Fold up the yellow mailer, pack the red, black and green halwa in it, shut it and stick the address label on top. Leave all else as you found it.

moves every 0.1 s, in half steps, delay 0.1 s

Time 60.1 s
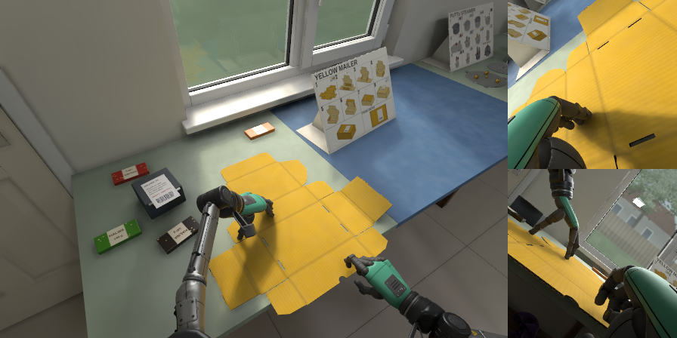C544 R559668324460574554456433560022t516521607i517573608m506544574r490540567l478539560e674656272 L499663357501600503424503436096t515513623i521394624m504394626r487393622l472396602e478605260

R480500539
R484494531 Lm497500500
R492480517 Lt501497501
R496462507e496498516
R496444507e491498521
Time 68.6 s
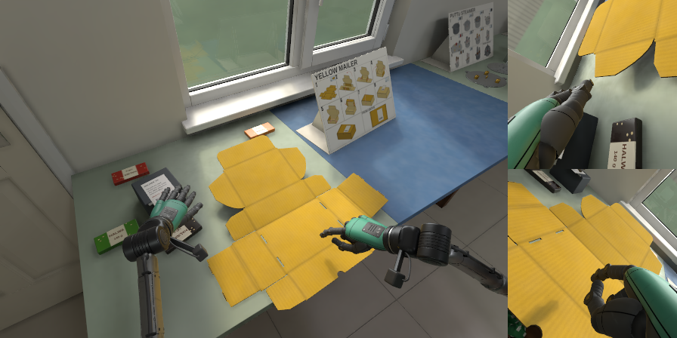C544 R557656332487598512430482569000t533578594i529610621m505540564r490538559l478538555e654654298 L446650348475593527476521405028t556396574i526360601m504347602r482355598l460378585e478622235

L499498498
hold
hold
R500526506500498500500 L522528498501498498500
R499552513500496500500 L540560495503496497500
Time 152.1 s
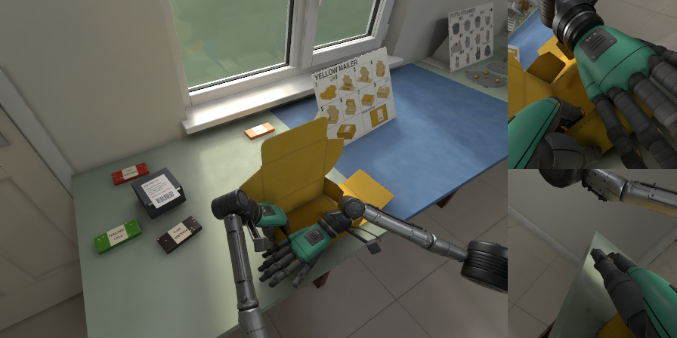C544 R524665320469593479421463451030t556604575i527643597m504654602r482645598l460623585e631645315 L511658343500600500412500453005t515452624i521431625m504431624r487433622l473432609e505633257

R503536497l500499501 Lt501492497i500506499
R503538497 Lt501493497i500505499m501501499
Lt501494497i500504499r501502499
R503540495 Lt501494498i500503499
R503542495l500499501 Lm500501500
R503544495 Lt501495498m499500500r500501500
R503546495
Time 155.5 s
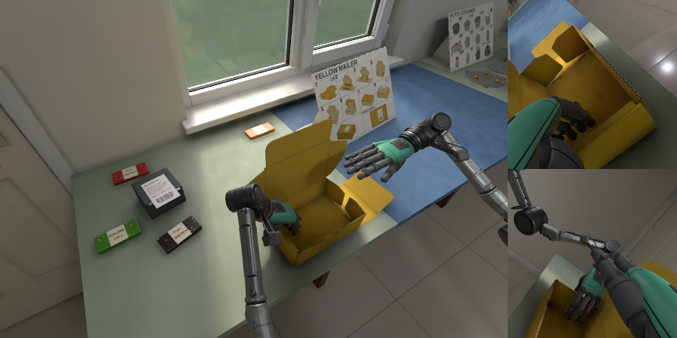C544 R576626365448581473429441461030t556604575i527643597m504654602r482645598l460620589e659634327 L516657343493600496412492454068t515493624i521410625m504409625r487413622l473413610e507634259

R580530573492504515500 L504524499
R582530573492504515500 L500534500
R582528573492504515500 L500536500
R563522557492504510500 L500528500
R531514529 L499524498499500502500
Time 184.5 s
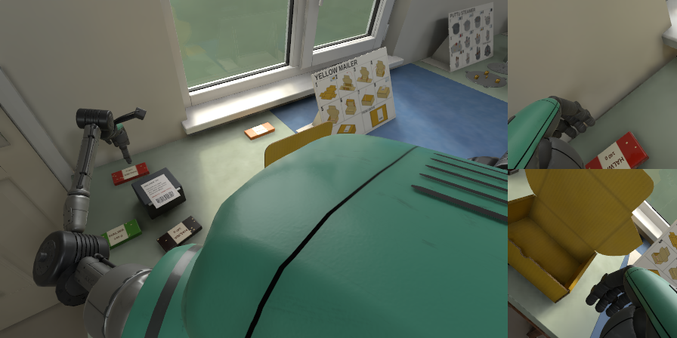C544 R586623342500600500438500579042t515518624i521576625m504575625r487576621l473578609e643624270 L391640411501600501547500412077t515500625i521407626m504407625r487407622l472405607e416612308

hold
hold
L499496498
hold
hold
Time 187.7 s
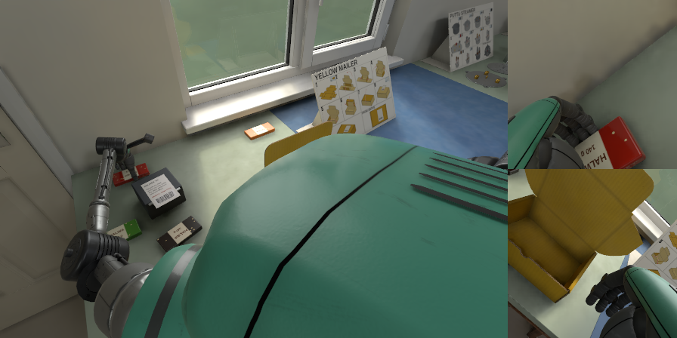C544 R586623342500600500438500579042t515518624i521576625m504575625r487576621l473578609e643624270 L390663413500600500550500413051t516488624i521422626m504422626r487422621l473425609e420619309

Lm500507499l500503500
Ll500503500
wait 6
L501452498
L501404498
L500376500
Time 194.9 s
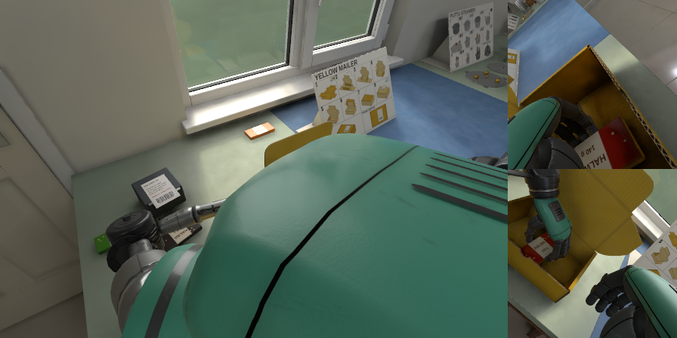C544 R586623342500600500438500579042t515518624i521576625m504575625r487576621l473578609e643624270 L538661355500600500414500449051t515489624i521423625m504423625r487422621l473427609e435623321

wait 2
L500500500t500491499i500505499m500503499r500501500
L500498500t499500500i500500501m500500501r500500499
L500496500t500501500i500499500m500499500r500499500l500499500
L500488500t500501500i500498500m500498500r500498500l500498500
L500460500t500502500i500498499m500498499r500497500l500497500
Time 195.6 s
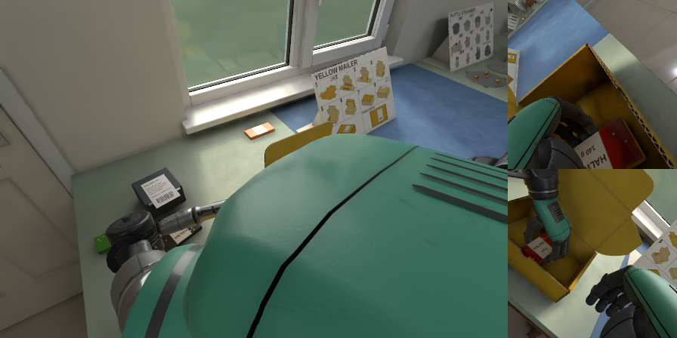C544 R586623342500600500438500579042t515518624i521576625m504575625r487576621l473578609e643624270 L538661355500600500414500449055t515491624i521421626m504421625r487421622l473426609e435623321

L500432500t500502500i500497500m500497500r500496500l500496500
L500418500t500505500i500492500m500492500r500492500l500489500
L500416500t500503500l500487500
L500416500t500501500
L500422500
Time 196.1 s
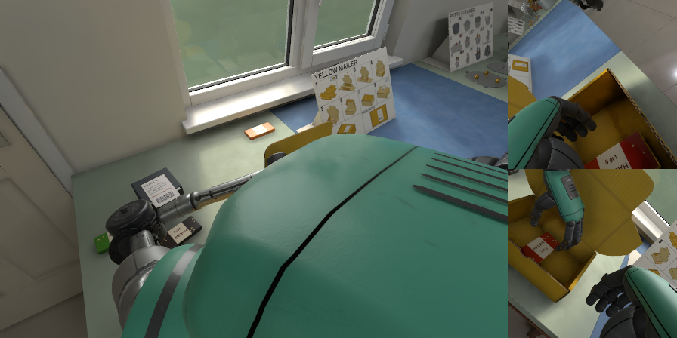C544 R586623342500600500438500579042t515518624i521576625m504575625r487576621l473578609e643624270 L538641355500600500414500449066t515495624i521413625m504413625r487413622l472412609e436617326

L500450500l500499500
L500480500
hold
hold
hold
B498495506
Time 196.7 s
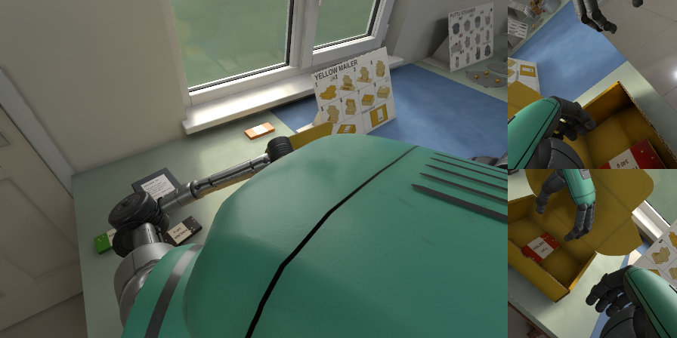C544 R586623342500600500438500579042t515518624i521576625m504575625r487576621l473578609e643624270 L538635355500600500414500449066t515494624i521413625m504413625r487412622l472411609e438615328

B494487517
B490476529
B486468540
B484460550
B482455556
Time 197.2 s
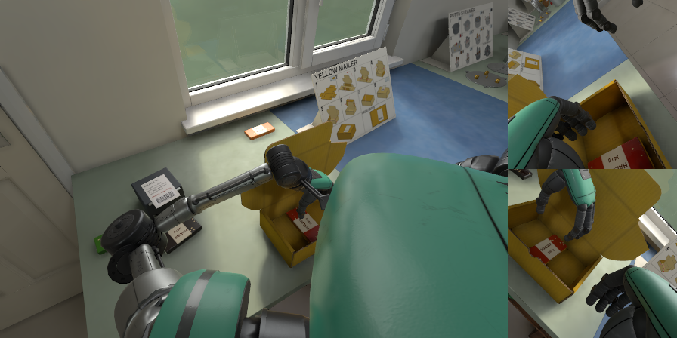C544 R586623340500600500429500571042t515518624i521576625m504575625r487576621l473578609e651624276 L536634348500600500421500439066t515494624i521413625m504413625r487412622l472411609e440615309

B481452560
B481452561
B482453559
B483457554
B485463547
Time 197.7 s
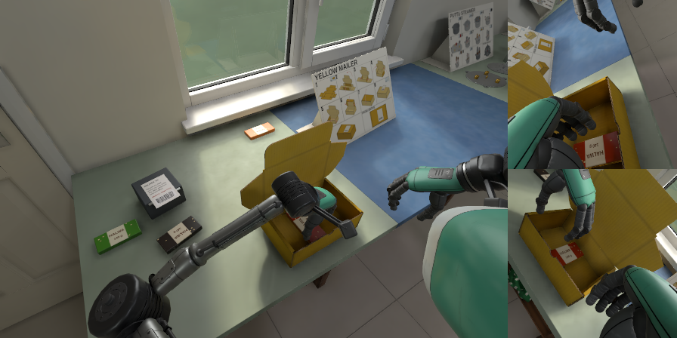C544 R587623338500600500416500555042t515518624i521576625m504575625r487576621l473578609e663624288 L537634335500600500435500424066t515494624i521413625m504413625r487412622l472411609e450615277

B488471537
B491481525
B495491512
hold
hold
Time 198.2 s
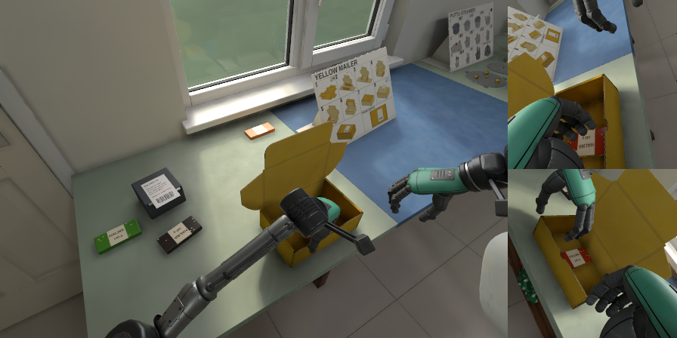C544 R587623337500600500412500548042t515518624i521576625m504575625r487576621l473578609e667624293 L537634330500600500441500419066t515494624i521413625m504413625r487412622l472411609e456615265

hold
hold
R502460506507504511500 L464494491500484500500t500501500i500498500m500499500r500499500l500499500
R501422512514508519500 L424492481500468500500t500505500i500494500m500494500r500494500l500495498
R499402513517508524500 L404490477500462500500
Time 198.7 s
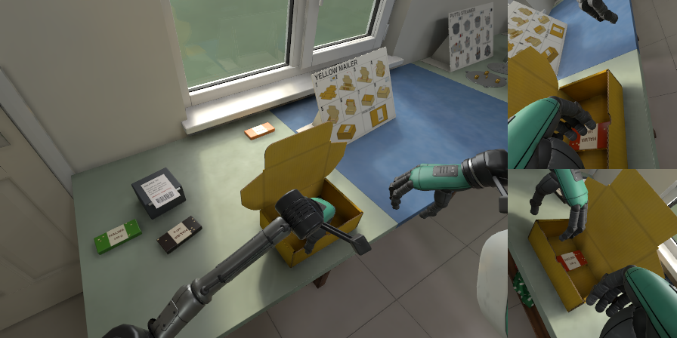C544 R587616339493600505414492550042t515518624i521576625m504575625r487576621l473578609e667623294 L530634328500600500450500413069t515495624i521411625m504411625r487411622l472409609e451613260

R497402513515508525500 L407490478500462500500
R500404515515510525500 L408490484501462502500
R502406516515510525500 L409494488499462502500
R500406516517508524500 L411496493498462501500
R500406515517508522500 L411498502500462500500
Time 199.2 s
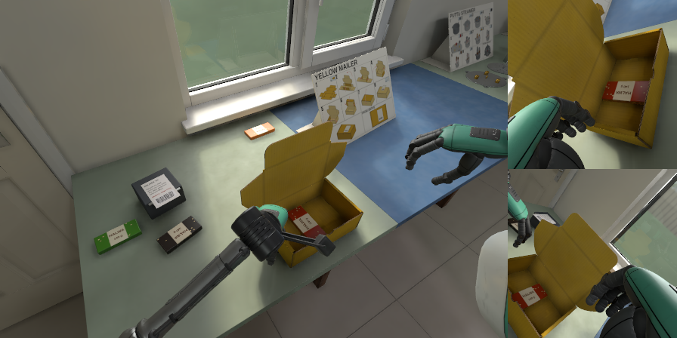C544 R586591343473594520423466553042t515518624i521576625m504575625r487576621l473578609e665619299 L506632324500600500483500401076t515499624i521407625m504407625r487407622l473408608e442605241

R500406515517510522500 L412502512501462502500
R500412515515510523500 L415506521501462502500
R501444510511506516500 L417510531498460501500
L417512539500460500500
L419514543500462500500
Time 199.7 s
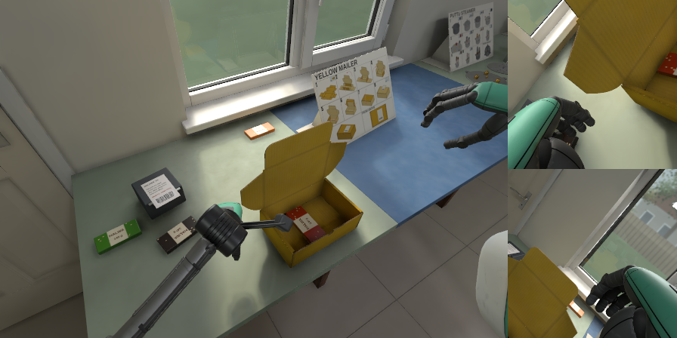C544 R585573346461586531432450554042t515518624i521576625m504575625r487576621l473578609e663615303 L483634331501600500518500402076t515499624i521407625m504407625r487407622l473408608e441602236

L419514543501462502500e502506516
L419514545501462502500
L417514546501462502500
L417516546501462502500
L419514545501462502500
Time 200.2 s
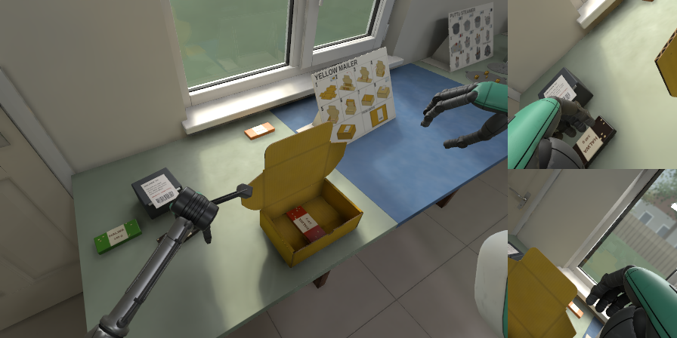C544 R585573346461586532432450554042t515518624i521576625m504575625r487576621l473578609e663615303 L461638342500600500550500414076t515499624i521407625m504407625r487407622l473408608e442605242

L420514547501462502500
L425514543501464502500
L454510527502476501500
L484504509
L498498501
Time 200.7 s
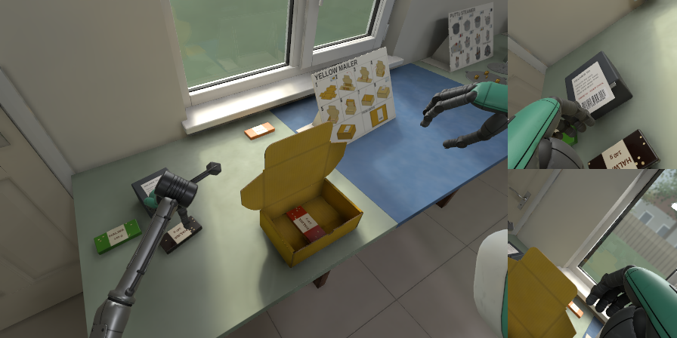C544 R585574347461586531432450554042t515518624i521576625m504575625r487576621l473578609e663615303 L447641351500600500570500428077t515499624i521407625m504407625r487407622l473408608e445608250

hold
L502504499t500496500i500503500m500503500r500502500l500501500
L502532501i500501500m500501500r500505500
L501562504t500490500i500504500m500503500
L501574504t500499500i500501500m500501500r500503500
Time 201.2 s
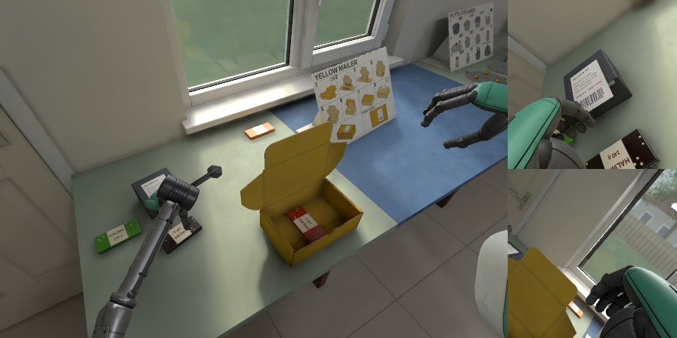C544 R585574346461586531432450554042t515518624i521576625m504575625r487576621l473578609e663615303 L447647351500600500570500428070t515494624i521409625m504409625r487411622l474413610e446610249

L501570502t500493500i500504500m500503500l499497499
L502562499500500500500t500503500i500502500
L502552499
L500532500
hold
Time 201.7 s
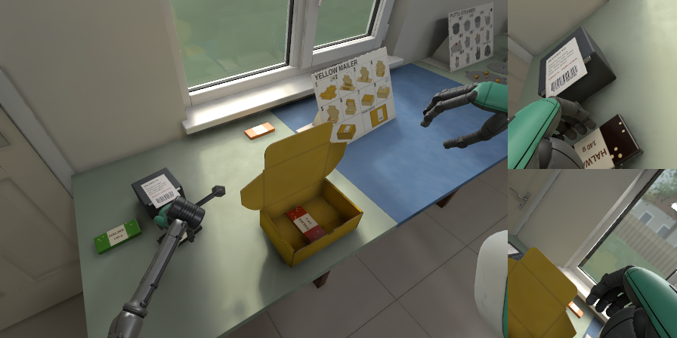C544 R585573346461586531432450554042t515518624i521576625m504575625r487576621l473578609e663615303 L447662352500600500570500428067t515494624i521412625m504411625r487411622l473413610e447615249

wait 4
L499500498
hold
L499498498
Le498492499
hold
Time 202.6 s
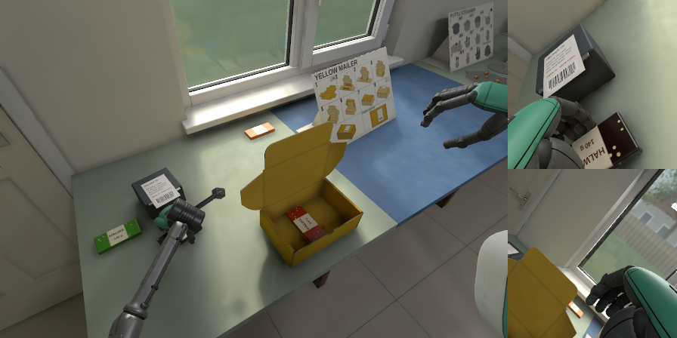C544 R585574346461586531432450554042t515518624i521576625m504575625r487576621l473578609e663615303 L447662351500600500570500428067t515494624i521412625m504411625r487411622l473413610e447614248

Lt500497500i500503500m500503500r500502500l499499500
Lt500491500i500508500m500508500r500508500l499505500
Lt500488500i500512500m500512500r500511500l499508499
Lt500498500i500501500m500501500r500506500l500504499
Lt500494500i500502500m500501500r500504500l500502499
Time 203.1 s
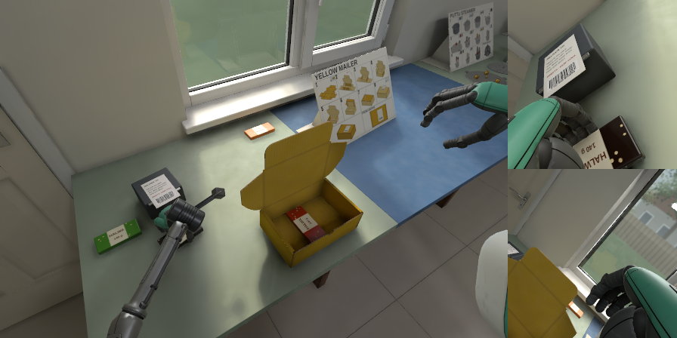C544 R585574346461586531432450554042t515518624i521576625m504575625r487576621l473578609e663615303 L447662351500600500570500428053t515488624i521420625m504419625r487420622l473420609e447614248

Lt501486499i500504500r500502499
Lt501482498i500508499m500504499r501503499
Li500508499l500501500
Lt500483497i500511499m500506499l500503500
Lr500503500
hold
L500492500
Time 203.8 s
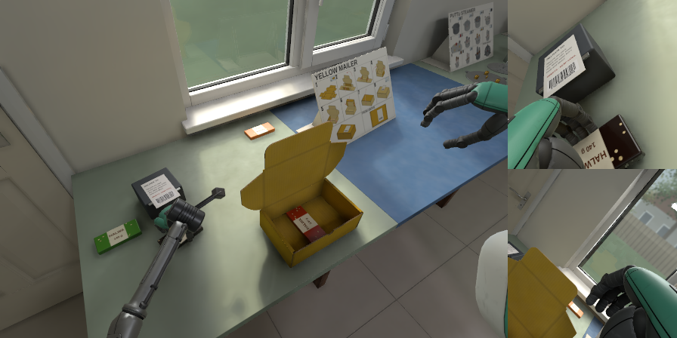C544 R585573346461586531432450554042t515518624i521576625m504575625r487576621l473578609e663615303 L447662351500600500570500428051t516485624i521420625m504419625r487419622l473422609e447614248

L500454500
L501412498
L511400493
L522414488500502500500
L532432481498512501500
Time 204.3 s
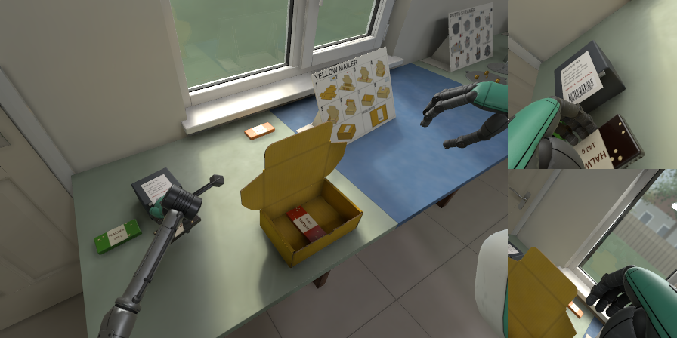C544 R585573346461586531432450554042t515518624i521576625m504575625r487576621l473578609e663615303 L448646350500600501570501428051t516485624i521420625m504419625r487420622l473423609e445609249

L539444477498524501500
L550458472500534500500
L557468468499538498500
L564482462498538499500
L570490460500538500500
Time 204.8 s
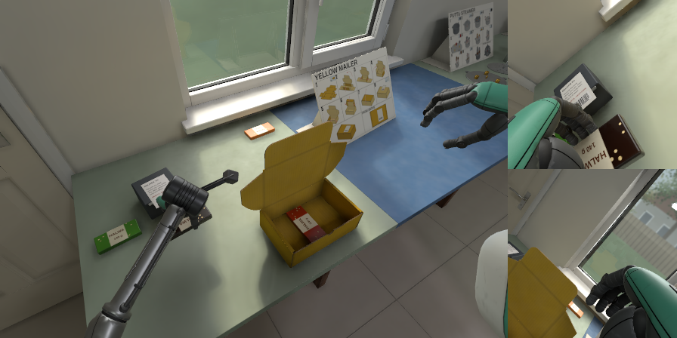C544 R585573346461586531432450554042t515518624i521576625m504575625r487576621l473578609e663615303 L461635343500600500549500413051t516485624i521420625m504419625r487420622l473423609e442605242

L573492457500540500500e489476466
L573492457499540498500
L571492458499540498500
L572492460499538498500
L572492461498538499500
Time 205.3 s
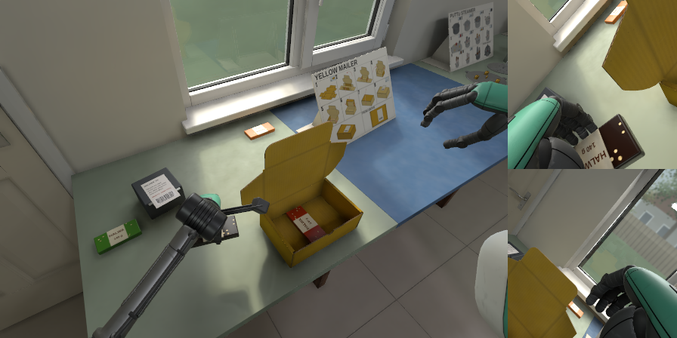C544 R585573346461586531432450554042t515518624i521576625m504575625r487576621l473578609e663615303 L479633332499600501516501401051t516485624i521420625m504419625r487420622l473423609e440600235

L573494465498540499500
L572496474499540498500
L570498485500538500500
L568498500500538500500
L568500513499538498500
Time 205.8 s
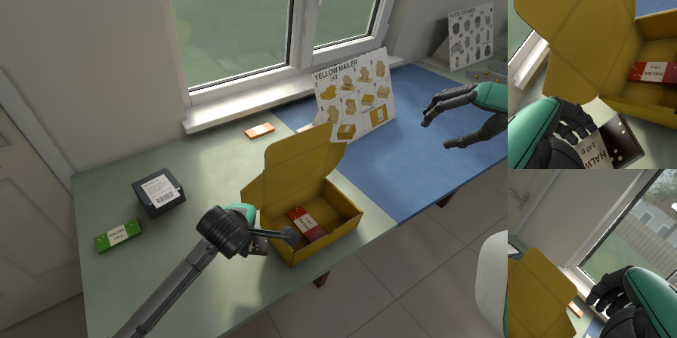C544 R585573346461586531432450554042t515518624i521576625m504575625r487576621l473578609e663615303 L498632326499600500481500402051t516485624i521420625m504419625r487420622l473423609e441602238

L565504526499538498500
L564508536500540500500
L564508545500540500500
L564508551499538498500t499483497e537524575
L562508553501538498500
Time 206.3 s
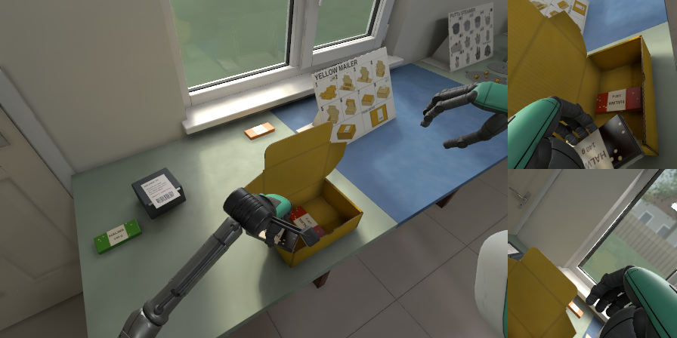C544 R585573346461586532432450554042t515518624i521576625m504575625r487576621l473578609e663615303 L515633334500600500448499415051t516485624i521420625m504419625r487420622l473423609e449611256

L562508553502538499500
L564508553502538499500
L562508553502538499500
L562508553502538499500
L557508549502534499500
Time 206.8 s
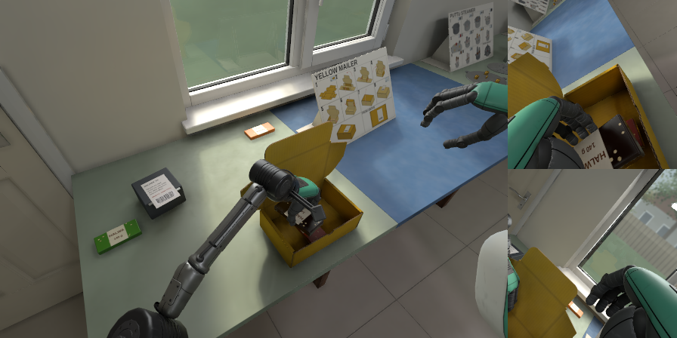C544 R585574346461587532432450554042t515518624i521576625m504575625r487576621l473578609e663615303 L531636349500600500422500438051t515485624i521420625m504419625r487420622l473423609e463615275

L537504529500522500500
L513500511
hold
hold
hold
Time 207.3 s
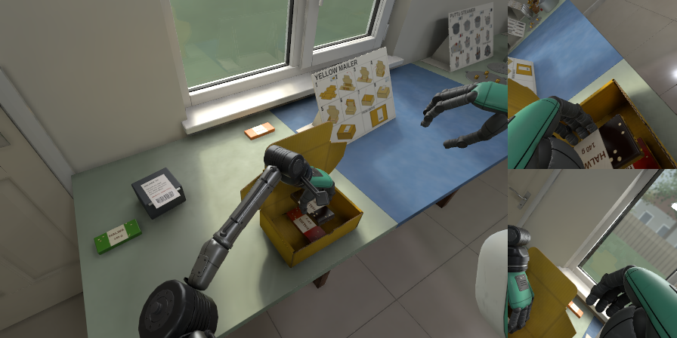C544 R585573346461586531432450554042t515518624i521576625m504575625r487576621l473578609e663615303 L538637354499600500414499449051t515485624i521420625m504419625r487420622l473423609e468615280

L500498500502500499500
L500518500
L500554500
L498578501
L498578501
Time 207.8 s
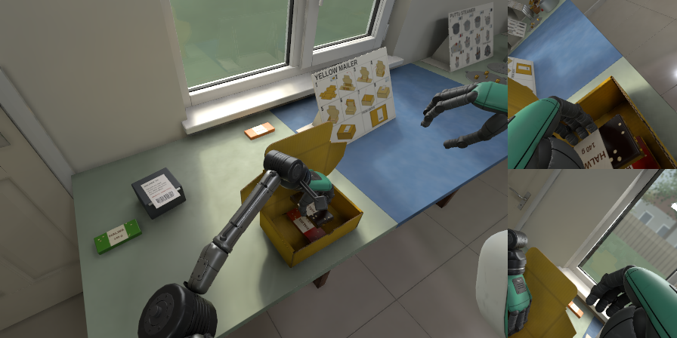C544 R585573346461586531432450554042t515518624i521576625m504575625r487576621l473578609e663615303 L538644354500600500414500449051t515485624i521420625m504419625r487420622l473423609e468619278

L500562500
L499548498
L499528498
L499512498
hold
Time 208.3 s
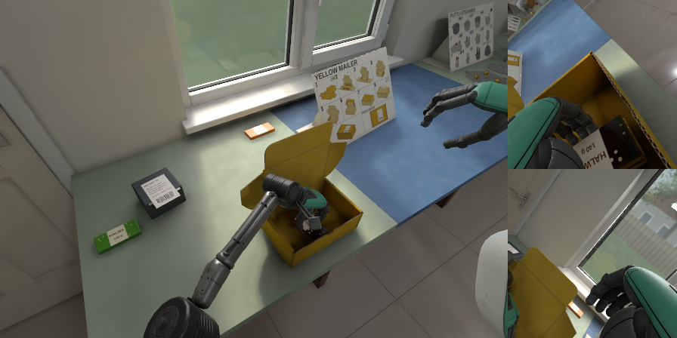C544 R585573346461586531432450554042t515518624i521576625m504575625r487576621l473578609e663615303 L538657354500600501414500449051t515486624i521420626m504419625r487420622l473423609e469623275

L500502500t501482498
hold
L500502500498500501500t500491499i500505499m500503499r500501500
Lt500500499i500499500m500499500r500500501
L500500500t500501500r500499500l500499500
L500496500t500501500i500498500m500498500r500498500l500498500
L500470500t500501500i500498500m500498500r500498499l500497500
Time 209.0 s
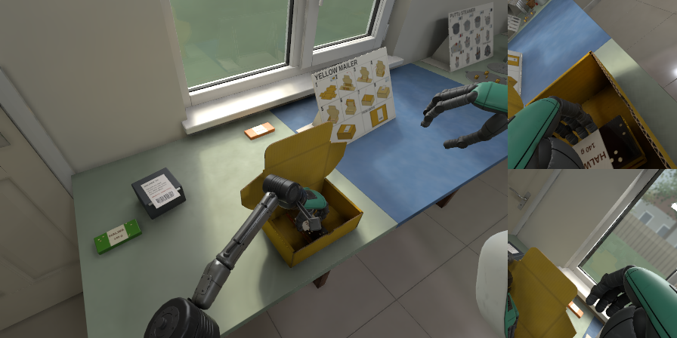C544 R585574346461586531432450554042t515518624i521576625m504575625r487576621l473578609e663615303 L538657354500600500414500449054t515488624i521419625m504418625r487419622l473422609e469623276

L500430500t500502500i500497500m500497500r500497500l500496500e494470514
L500402500t500506500i500495500m500495500r500495500l500490500e493458521
L499394498t500505500m500496500l501493500e498456523
L501416498l501496500e501468518
L502456499l500499500e501482510
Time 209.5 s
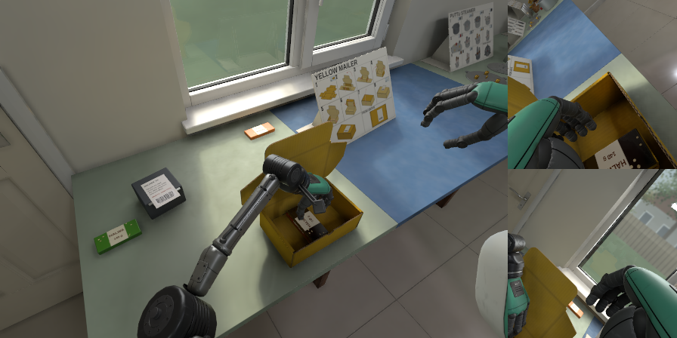C544 R585573346461586531432450554042t515518624i521576625m504575625r487576621l473578609e663615303 L538637354500600501414500449065t515493624i521413625m504413625r487413622l473412609e468614280

Ll499498500
hold
hold
hold
L465496470500486500500t500502500i500498500m500498500r500497500l500498499
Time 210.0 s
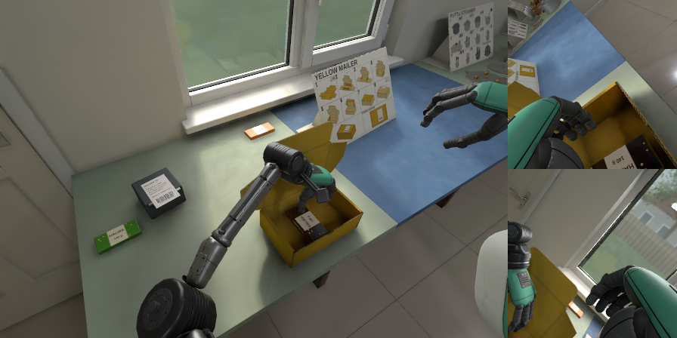C544 R585573346461586531432450554042t515518624i521576625m504575625r487576621l473578609e663615303 L538634354500600500414500449066t515493624i521413625m504413625r487413622l472410609e468613280

L430492440500472500500t500506500i500494500m500494500r500494500l500495498
L411490425500466500500
L413490424500466500500
L416492428498466501500i500499500
L414492430498466501500
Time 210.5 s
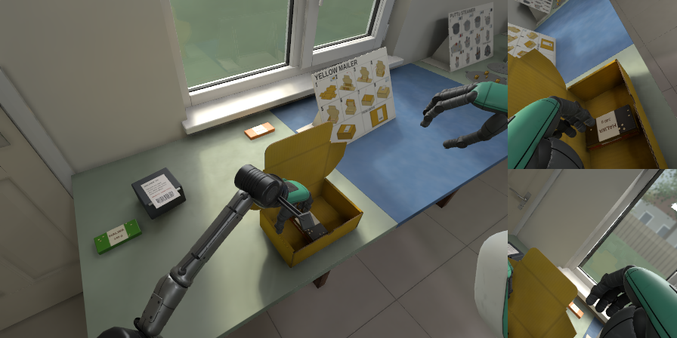C544 R585573346461586531432450554042t515518624i521576625m504575625r487576621l473578609e663615303 L518633337500600501432501427077t515499624i521407625m504407625r487407622l472406607e450612258

L411494439498466501500
L410496450498464501500
L407498465498464501500
L403500479498466501500
L401504494498466501500
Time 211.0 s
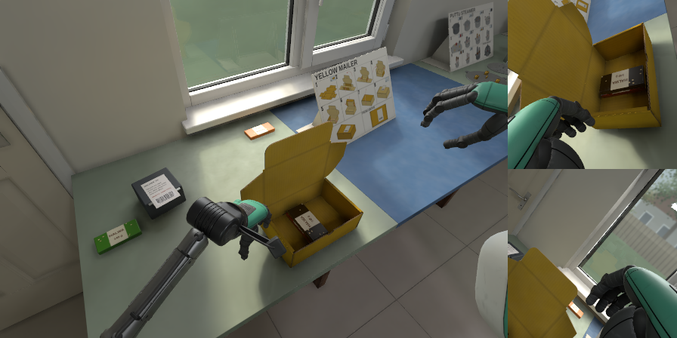C544 R585573346461586531432450554042t515518624i521576625m504575625r487576621l473578609e663615303 L494632326500600500458500409077t515499624i521407625m504407625r487407622l472406607e440599233

L398506505500466500500
L395508518500466500500
L393508525501466502500
L392510530501466502500
L392510530501466502500
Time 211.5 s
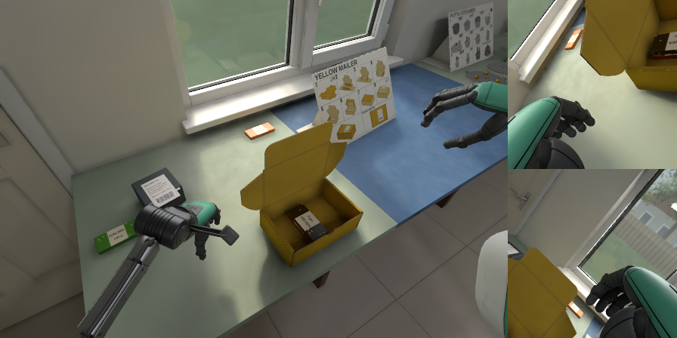C544 R585573346461586531432450554042t515518624i521576625m504575625r487576621l473578609e663615303 L466634331500600500488500401077t515499624i521407625m504407625r487407622l472406607e439593225

L394510529500464500500
L392510530501464502500
L393510532501466502500e501514520
L394510531501466502500
L394510531501466502500
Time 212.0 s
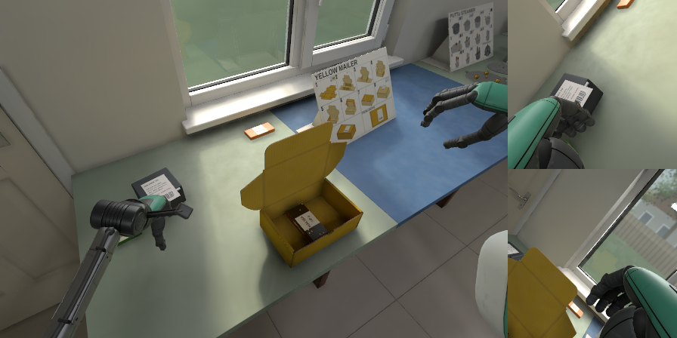C544 R585573346461586532432450554042t515518624i521576625m504575625r487576621l473578609e663615303 L438637339500600500519500402077t515499624i521407625m504407625r487407622l472406607e439597230

L394512529501464502500
L393512532501464502500
L393510532501466502500
L393510532501466502500
L400510529501468502500
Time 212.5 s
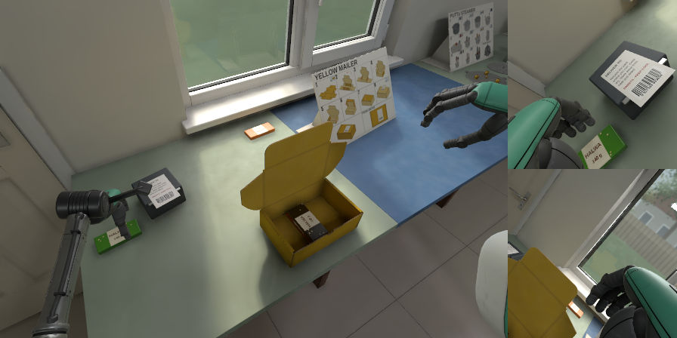C544 R585573346461586532432450554042t515518624i521576625m504575625r487576621l473578609e663615303 L410640346501600500548499413077t515499624i521407625m504407625r487407622l472406607e442603243

L439506519501478502500
L479502508
hold
hold
L502532501t500496500i500502500m500503500r500502500l500504502
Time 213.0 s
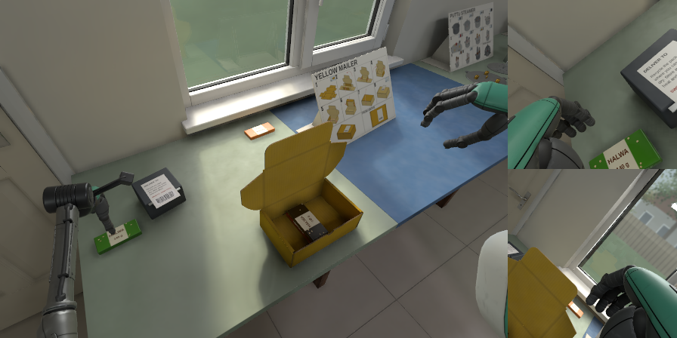C544 R585573346461586532432450554042t515518624i521576625m504575625r487576621l473578609e663615303 L402641349500600500557500418077t515499624i521407625m504407625r487407622l472405607e444604249

L504564505i500501500m500501500r500504500
L504578505500502500500t500490500i500504500m500503500r500504500
L503568503t500498500i500504500m500503500
L502560501t500494500i500503500
L502552499t500502500
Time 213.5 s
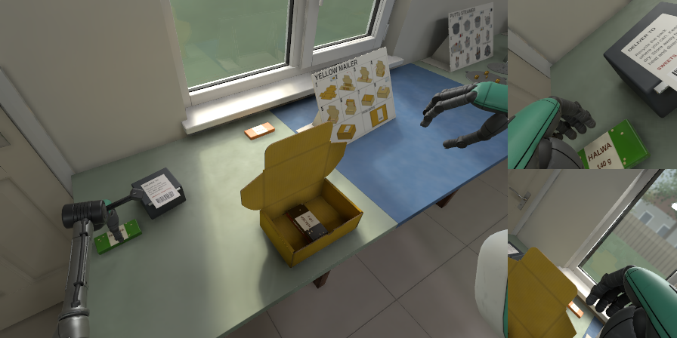C544 R585573346461586531432450554042t515518624i521576625m504575625r487576621l473578609e663615303 L402658350500600500556500417066t515493624i521412625m504411625r487411622l472410609e446610250

L500532500
L500512500e498498499
hold
hold
hold
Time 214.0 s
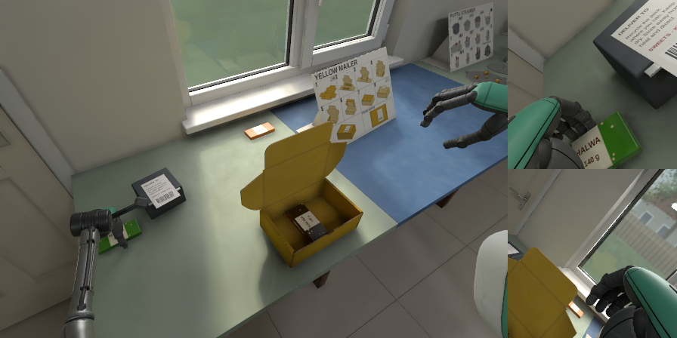C544 R585573346461586531432450554042t515518624i521576625m504575625r487576621l473578609e663615303 L403662350500600500556500417067t515494624i521412625m504411625r487411622l472410609e446610250

Lt500496500i500503500m500503500r500503500l500503500
Lt500491500i500508500m500508500r500508500l500509500
Lt500488500i500512500m500512500r500512500l500512500
Lt500499500i500501500m500501500r500506500l500504500
Lt501495500i500501500m500499500r500504500l500501500
Lt501487499i500503500m500500499r500501500
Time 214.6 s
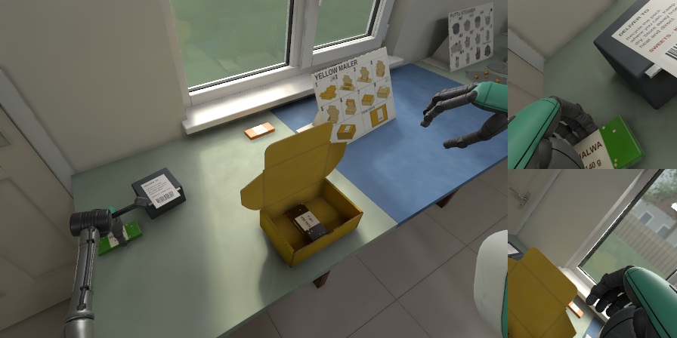C544 R585573346461586531432450554042t515518624i521576625m504575625r487576621l473578609e663615303 L402662350500600500556500417055t515488624i521418626m504418625r487420622l472419609e446610250

Lt501481497i500508499m500504499r500503500
Lt501483498
Lt500483498i500511499m500506500r501504499l500503500
hold
hold
L500452500t500483497i500510499
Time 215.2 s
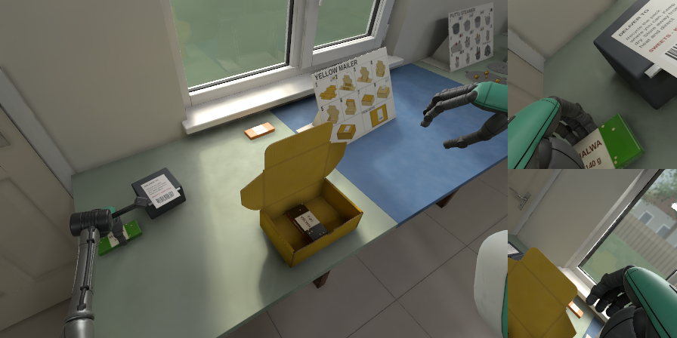C544 R585573346461586531432450554042t515518624i521576625m504575625r487576621l473578609e663615303 L403662350500600500556500417051t516485625i521419625m504419625r488420622l472422609e446610250

L504410499
L515394496
L535412490500502500500
L548430485500512500500
L559444482500522500500
